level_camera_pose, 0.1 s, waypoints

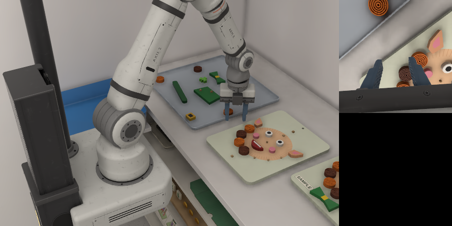R 197 907 1237, 0 100 0, 100 0 -9, 46. Base. Camera 1808, -2 58 81, 100 3 0
R549727559500600500600500491046 B500500500

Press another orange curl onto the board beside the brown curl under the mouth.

R546729584500600500597500524046
